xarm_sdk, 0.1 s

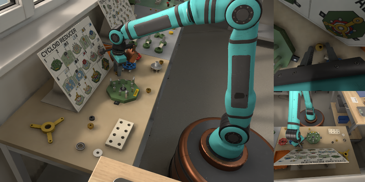R 727 -118 744, 0 0 -100, 65 -76 0, 38. Camera 461 851 1465, 11 -76 -64, -97 -23 10
arm.set_servo_cartesian([726.7, -118.3, 743.7, -180.0, -0.1, 40.7])
arm.set_gripper_position(291)

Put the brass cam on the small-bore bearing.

arm.set_servo_cartesian([726.5, -117.9, 743.2, -179.9, 0.0, 40.2])
arm.set_gripper_position(0)
